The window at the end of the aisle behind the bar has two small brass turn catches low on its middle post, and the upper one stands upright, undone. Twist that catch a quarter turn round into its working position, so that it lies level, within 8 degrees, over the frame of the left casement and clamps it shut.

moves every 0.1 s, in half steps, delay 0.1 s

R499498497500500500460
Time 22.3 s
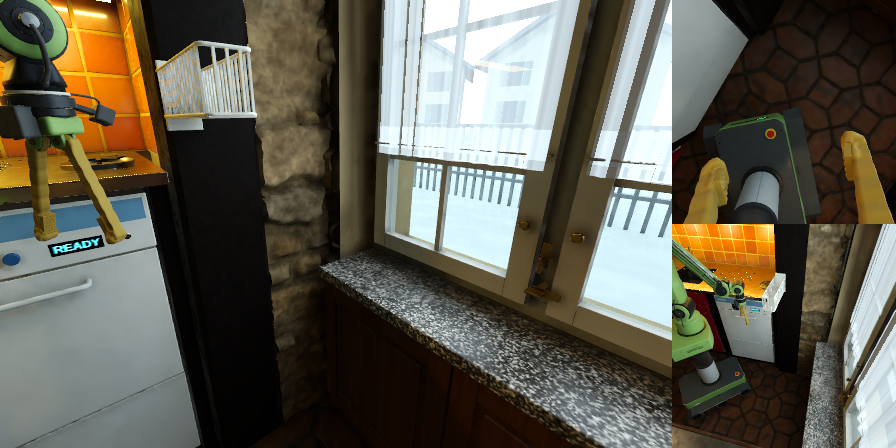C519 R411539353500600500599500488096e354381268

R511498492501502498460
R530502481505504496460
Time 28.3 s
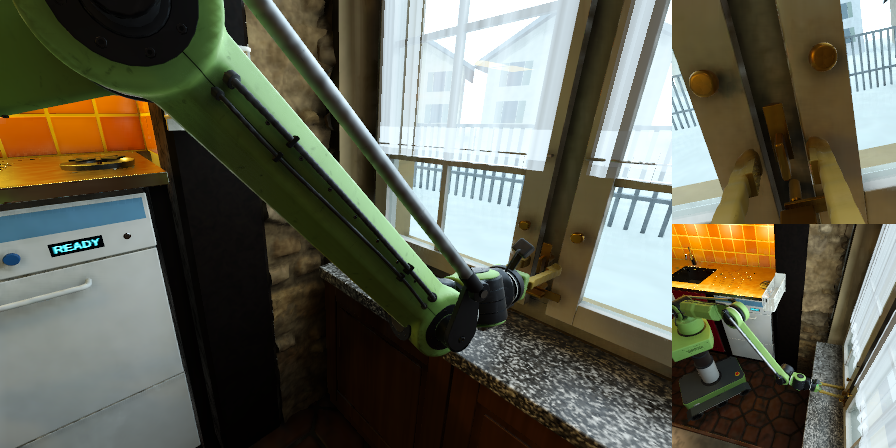C519 R611574397578510561562500421040e464478314

R505498503
hold
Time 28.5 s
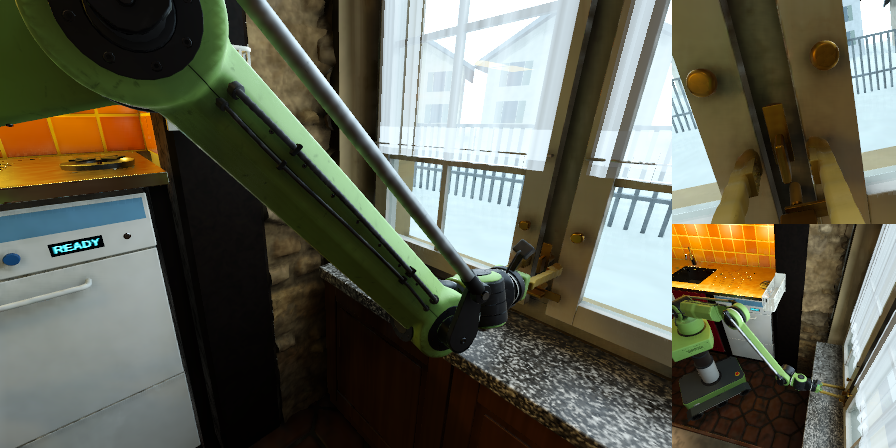C519 R612574398578509561562500421040e464480315

hold
hold
R499498497500500500460
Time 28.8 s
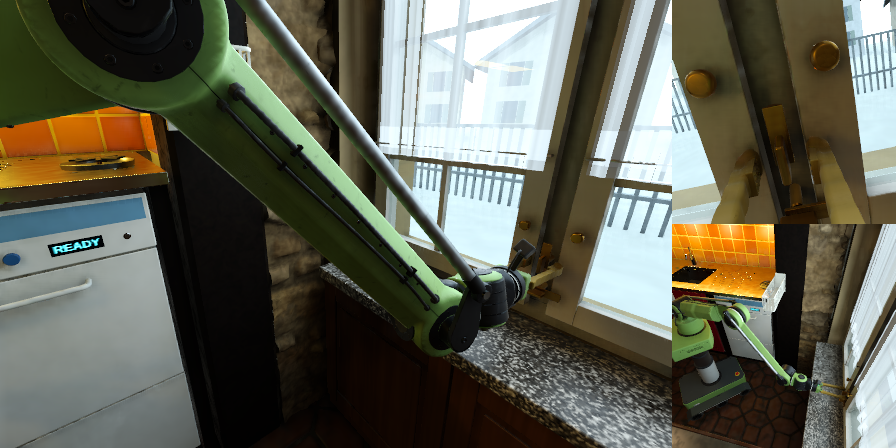C519 R612574398578509561562500421040e464480315

hold
hold
hold
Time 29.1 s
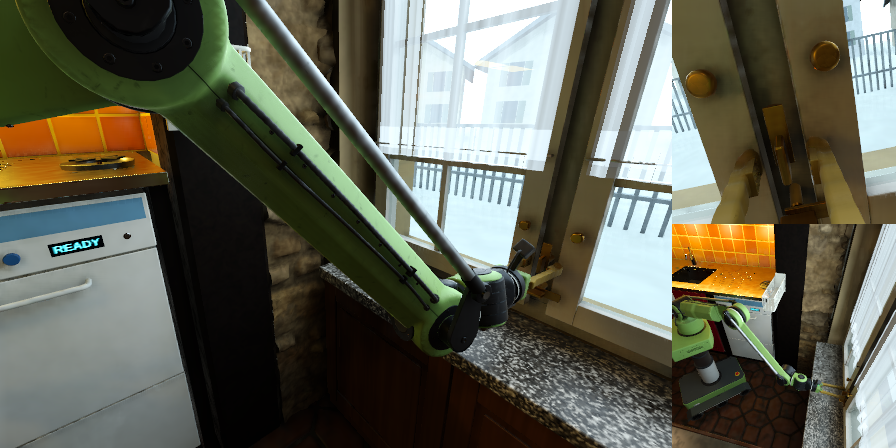C519 R612574398578509561562500421039e464480315

hold
hold
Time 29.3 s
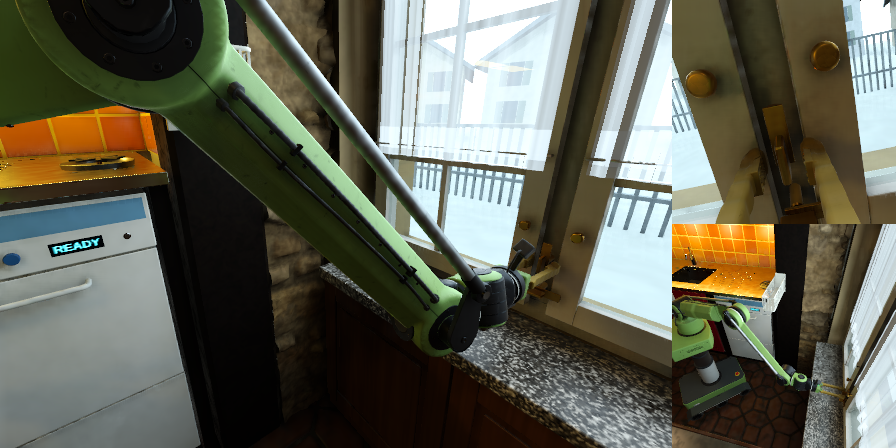C519 R612574398578509561562500421026e464480315

hold
R501498498
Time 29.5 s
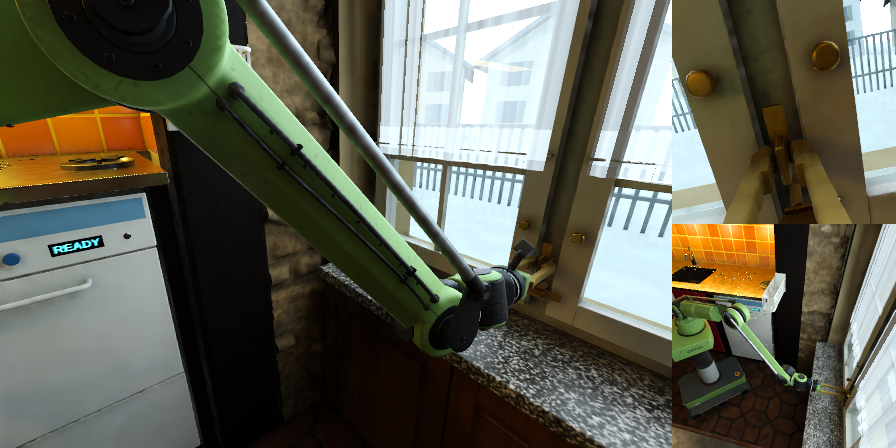C519 R612574398578509561562500421009e464480315

hold
hold
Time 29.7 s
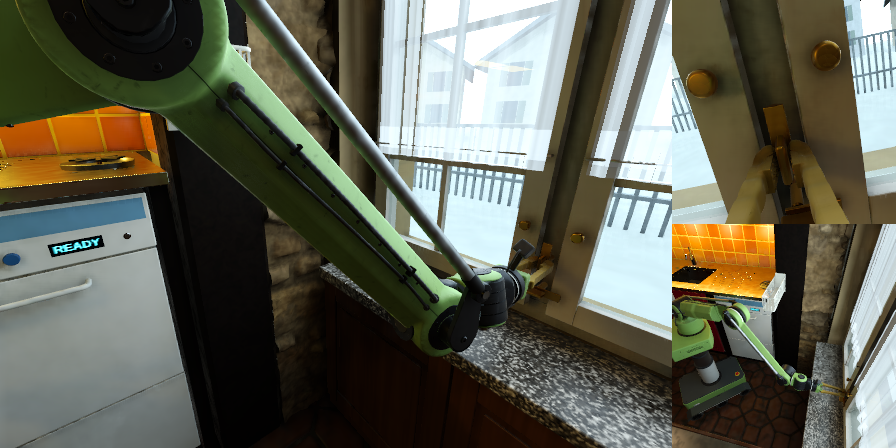C519 R612574398578509561562500421008e464480315

R501498498499498497500
R501498498485498486500
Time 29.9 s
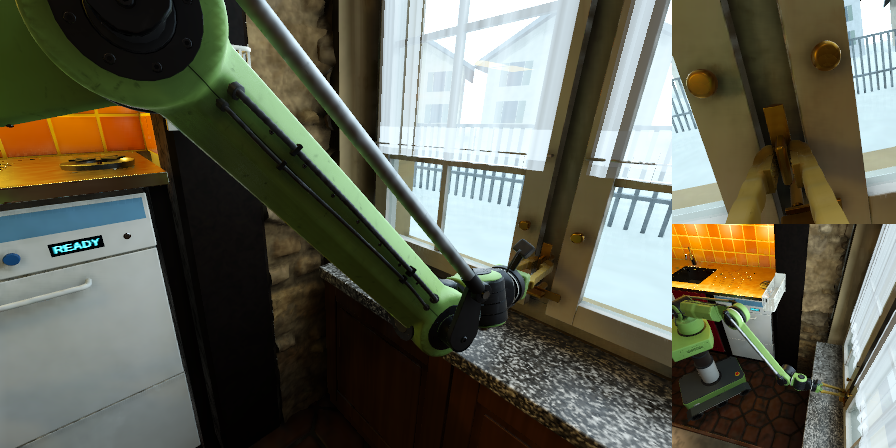C519 R612574398578509561562500421007e464480315

R501498498467496472500
R501498498448494457500
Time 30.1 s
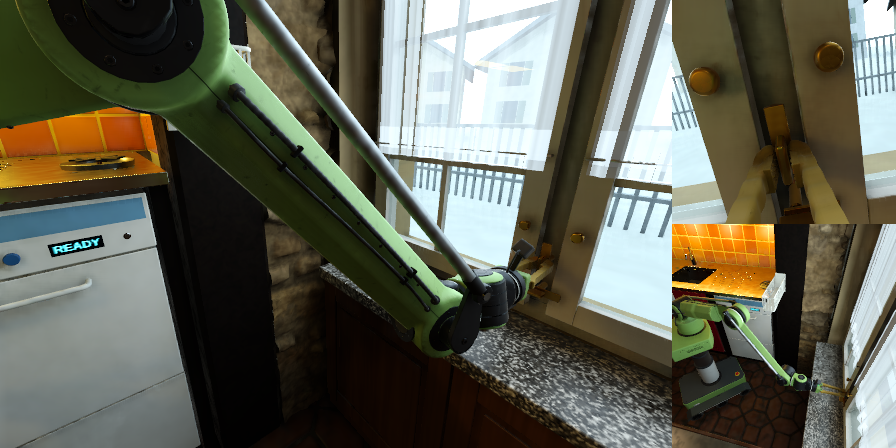C519 R612574398578509562562494422007e465480315

R501498498434492448500
R501498498428492443500
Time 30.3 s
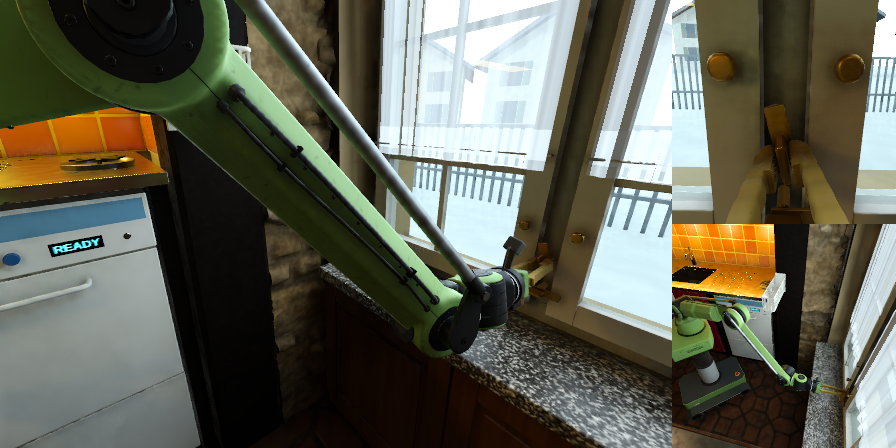C519 R612574398578509562561470427007e465481315

R501498498427492440500
R502498496425492439500
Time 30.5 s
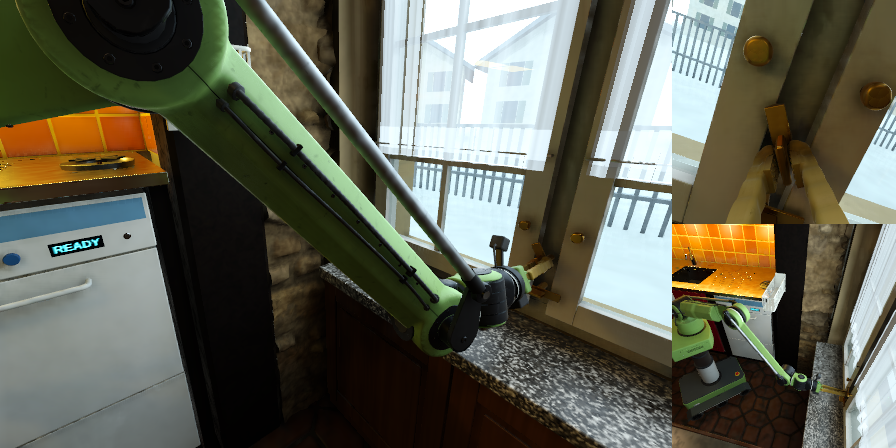C519 R612574398578509561553439441007e464480315

R502498496425490439500
R502498496433490446500
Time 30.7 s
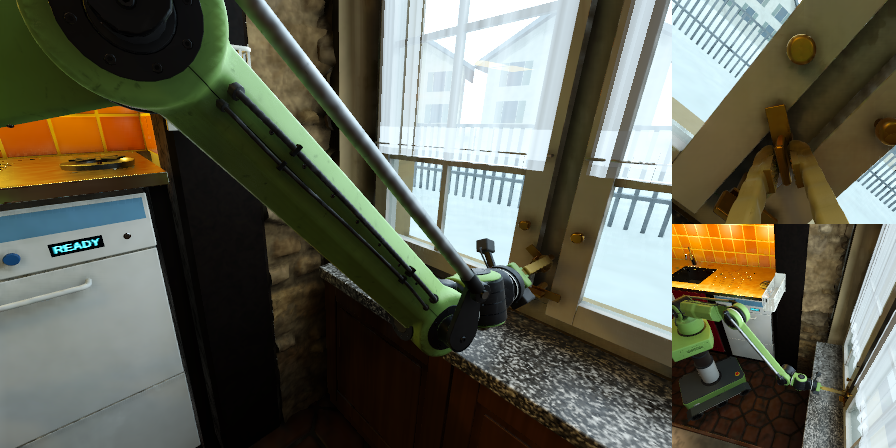C519 R612574399579509561538415464007e464480315

R502498496445494454500
R502498496464496470500
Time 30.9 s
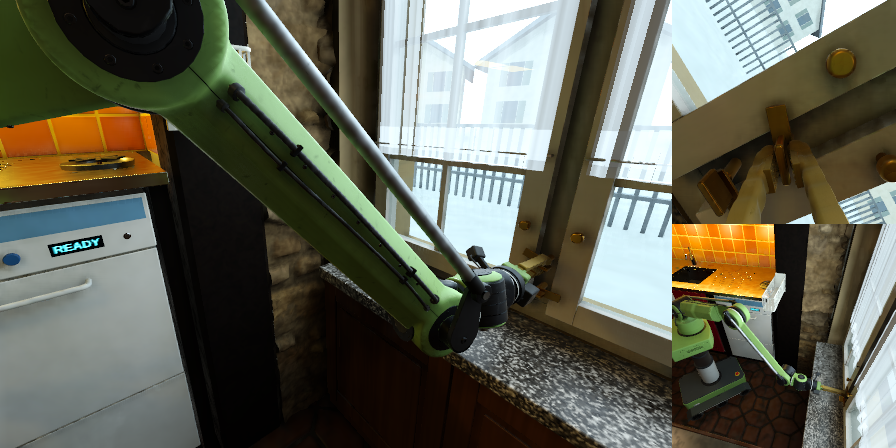C519 R612574399578509562520403489007e465480315

R502498496484498487500
hold
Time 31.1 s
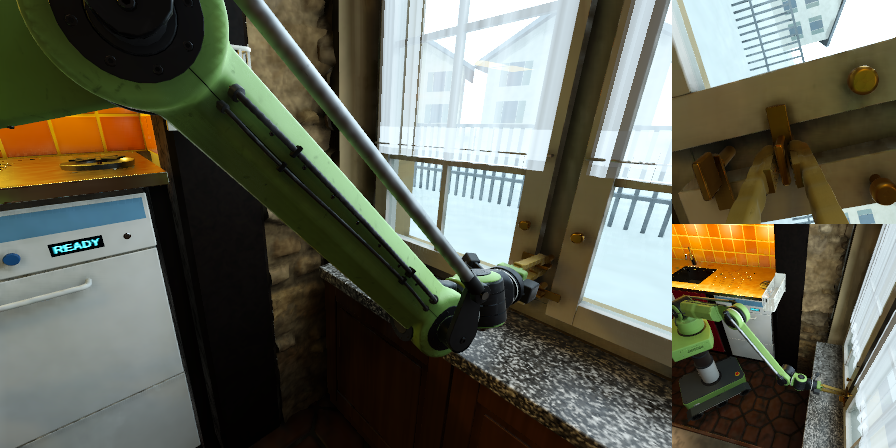C519 R612574399579509561508400504007e464480315

hold
R502498496502500501540
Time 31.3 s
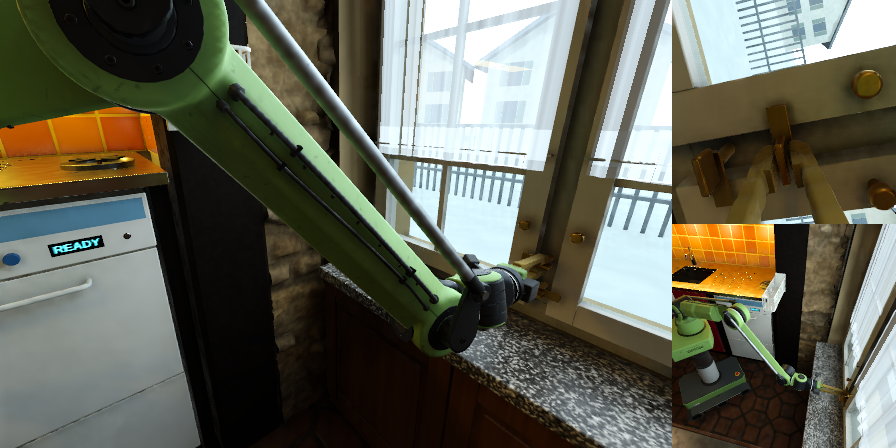C519 R612574399578509561507400506007e464480315

R502498496502500501540
R501498498502500501540
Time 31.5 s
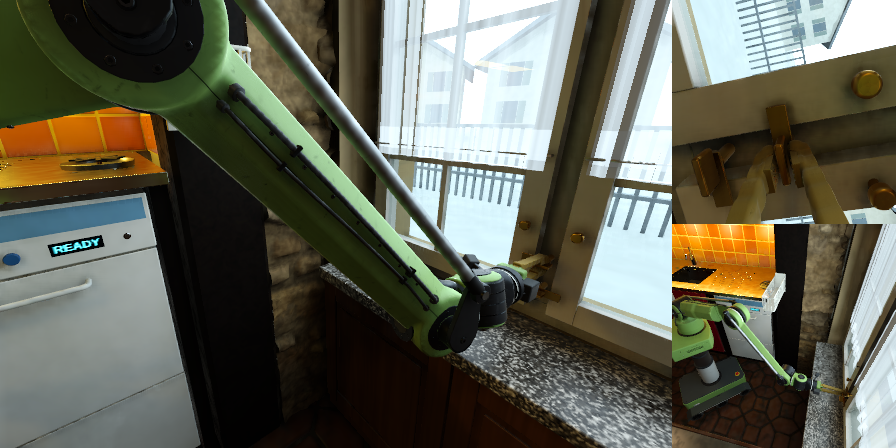C519 R612574398578509561507400506008e464480315

R498498499500500500538
hold
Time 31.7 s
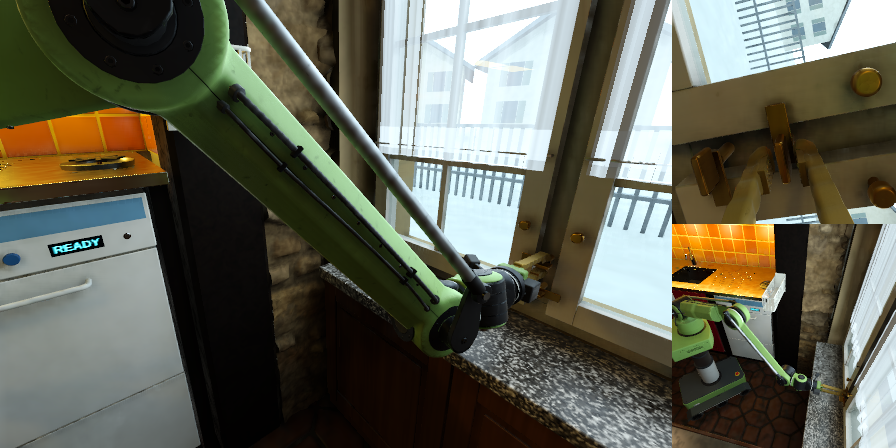C519 R612574398578509561507400506022e465481315

hold
R501498498
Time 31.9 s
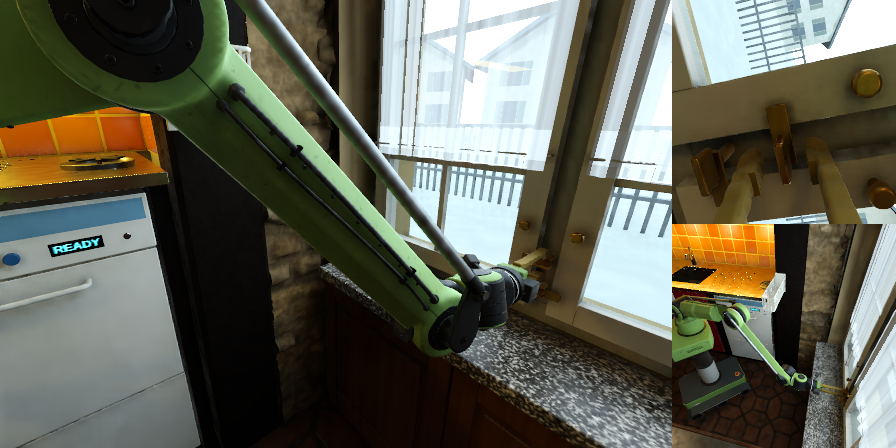C519 R612574398579509561507400506040e464480315

hold
R497498496
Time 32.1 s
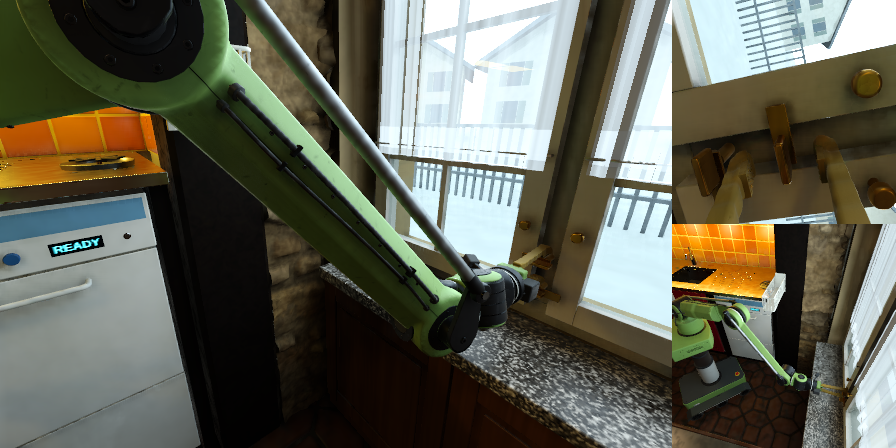C519 R612574398579509561507400506052e464480315

R487498486497500505500
R474496476493500510500
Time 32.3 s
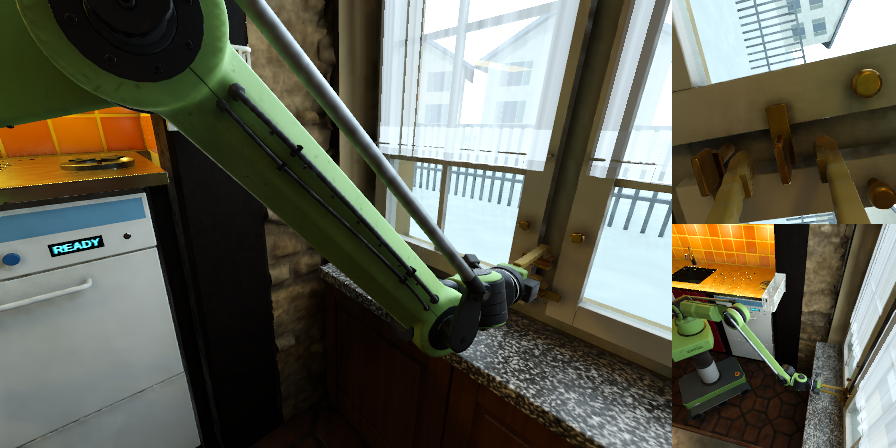C519 R612574398579509561507400506052e464480315

R457488465488500514500
R447486455486500520500
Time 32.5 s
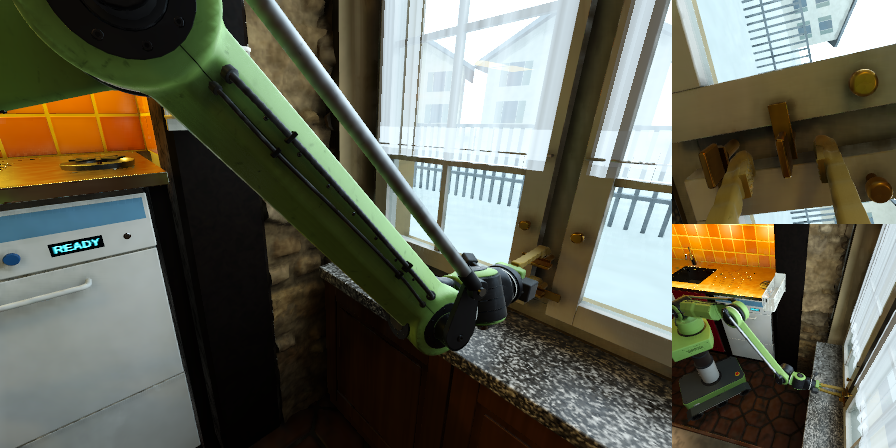C519 R609574396578513561510401508052e464475314

R441480449485498521500
R443480448485498521500
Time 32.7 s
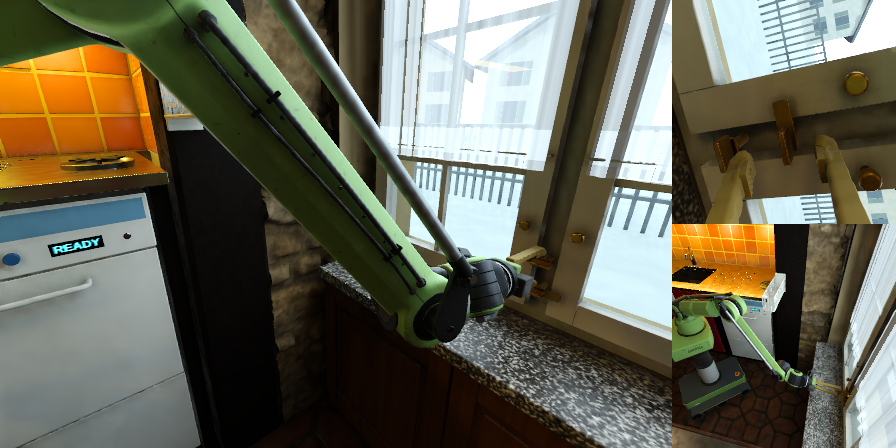C519 R603572392577522560517402514052e461466312

R454480458486500518500
R466482469489500512500
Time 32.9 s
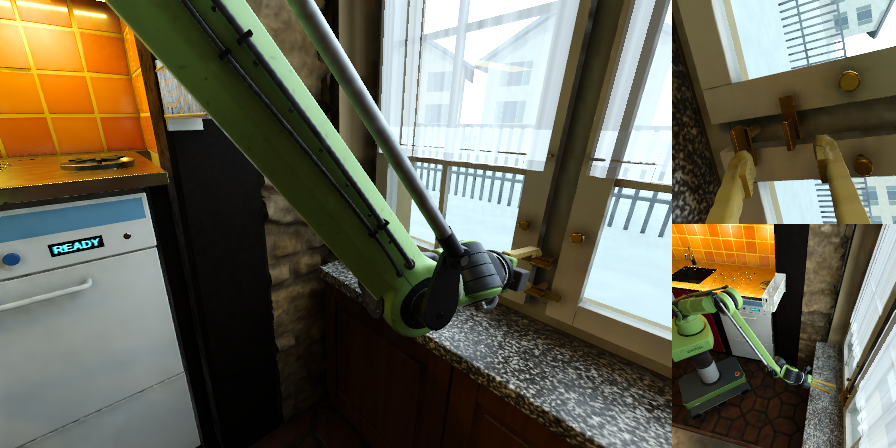C519 R597570386575531559524405519052e458456309

R478488482494500508500
R488492489497500505500
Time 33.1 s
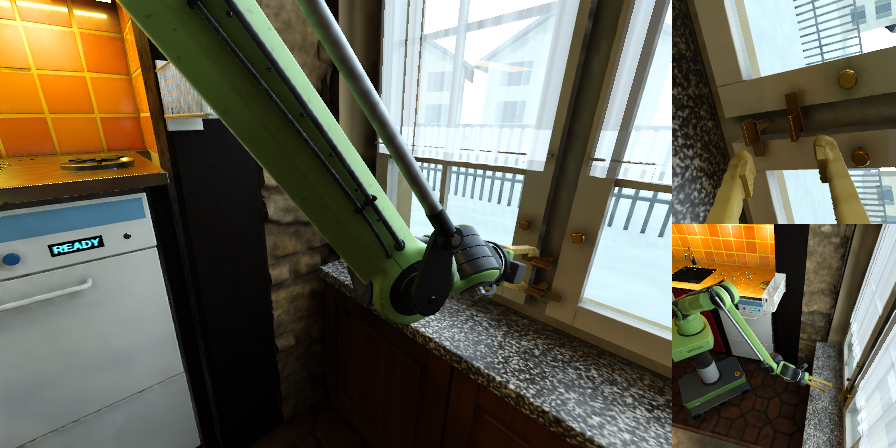C519 R593569383573537557529407523052e456449308

hold
R499498497
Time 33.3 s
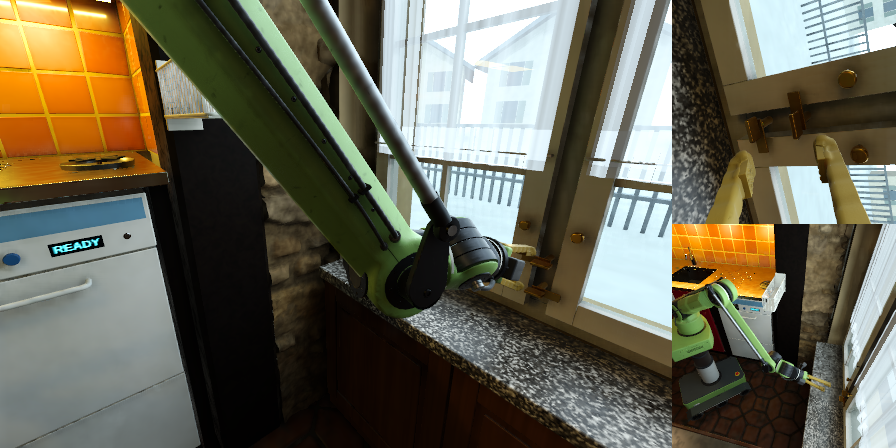C519 R591568382573539557531408524052e455447307

hold
hold
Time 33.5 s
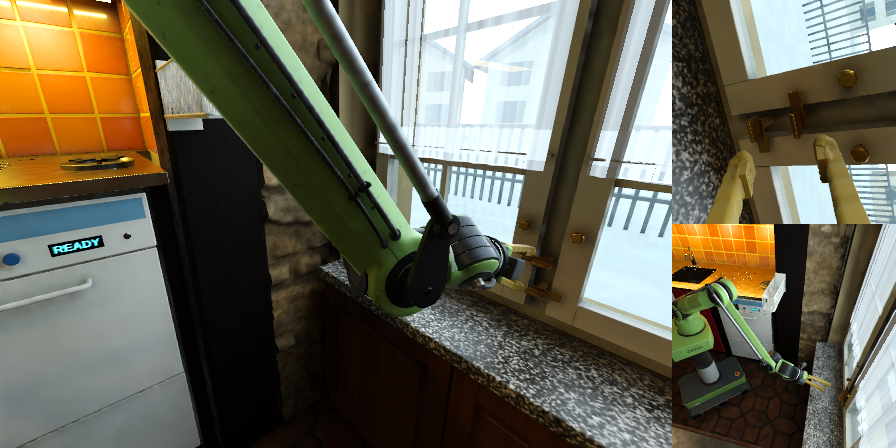C519 R591568382572539557531408524052e455447307

hold
hold
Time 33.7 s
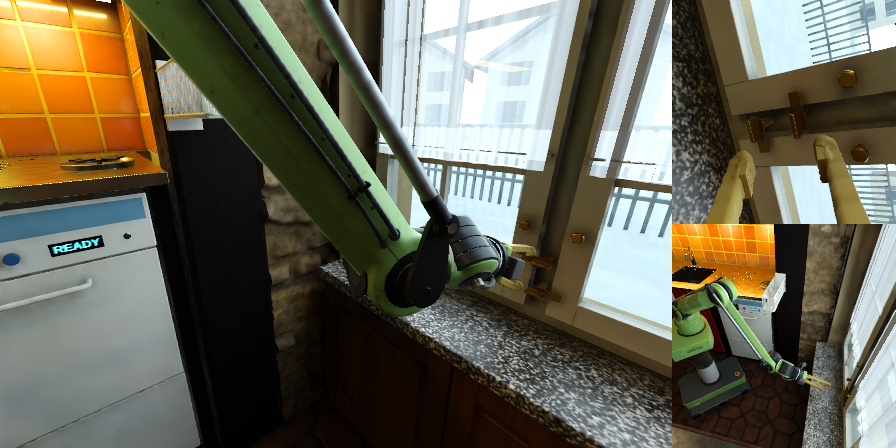C519 R591568382572539557531408524052e454447307

hold
hold
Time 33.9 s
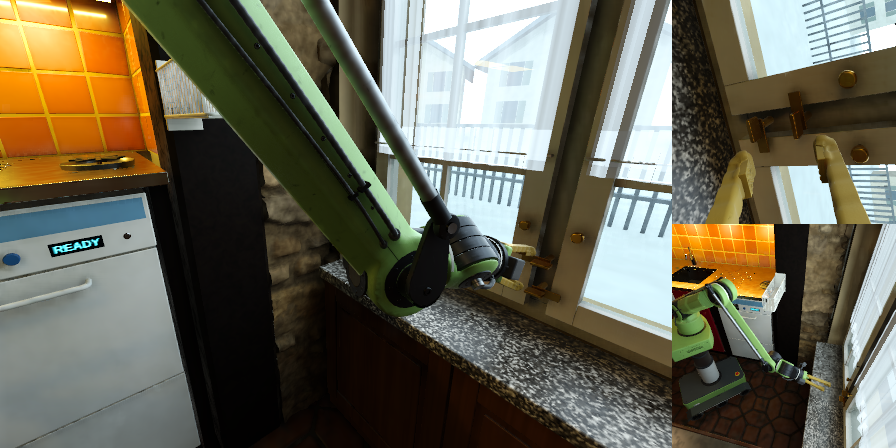C519 R591568382572539557531408524052e454447307

hold
hold
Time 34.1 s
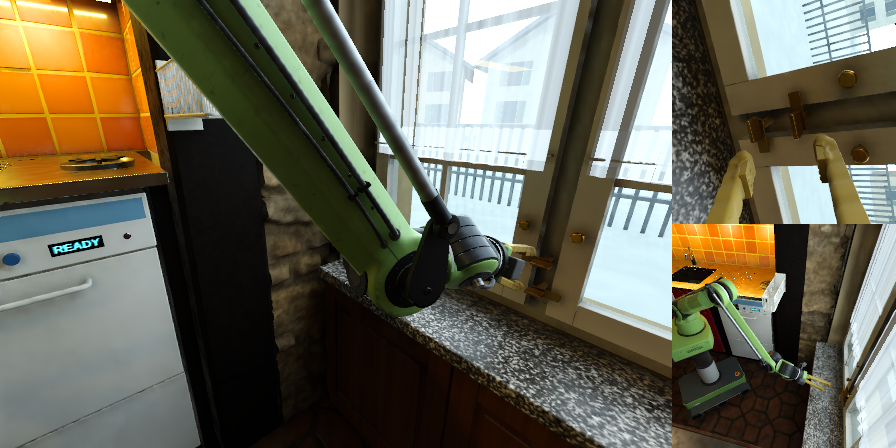C519 R591568382572539557531408524052e454447307

done
